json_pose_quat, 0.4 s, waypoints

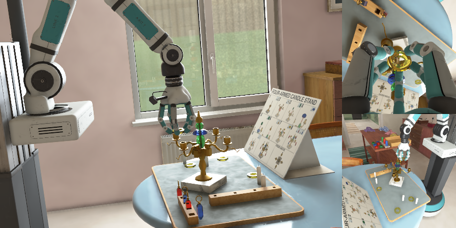R 472 53 243, 1 2 -100, 23 97 3, 43, tips 0 -29 147, 28 -9 146, 18 24 146, -17 24 146, -28 -9 146. Base. Camera 434 -1369 543, 1 99 -17, 100 -3 -9
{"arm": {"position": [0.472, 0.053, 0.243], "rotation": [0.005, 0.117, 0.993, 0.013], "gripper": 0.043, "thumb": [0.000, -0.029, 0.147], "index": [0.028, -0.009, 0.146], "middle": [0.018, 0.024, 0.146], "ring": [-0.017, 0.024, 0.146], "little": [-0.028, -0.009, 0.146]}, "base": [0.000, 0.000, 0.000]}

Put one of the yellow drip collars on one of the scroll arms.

{"arm": {"position": [0.481, 0.022, 0.223], "rotation": [0.010, 0.120, 0.993, 0.013], "gripper": 0.028, "thumb": [0.000, -0.021, 0.144], "index": [0.019, -0.006, 0.143], "middle": [0.013, 0.017, 0.143], "ring": [-0.012, 0.017, 0.143], "little": [-0.019, -0.006, 0.143]}}
